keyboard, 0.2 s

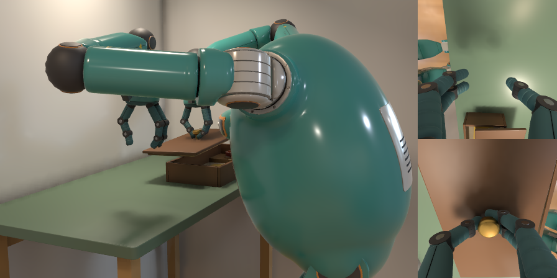R -39 251 1692, 1 100 -3, 90 -2 -44, 6, tips 0 -15 144, 12 4 144, -12 11 146. L -163 206 1293, 0 100 0, -90 0 44, 60, tips 0 39 145, 12 -38 146, -12 -38 146. Base. Camera 377, 0 16 99, 100 1 0

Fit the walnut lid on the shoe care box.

R> d36 f1 w7 k1 x6
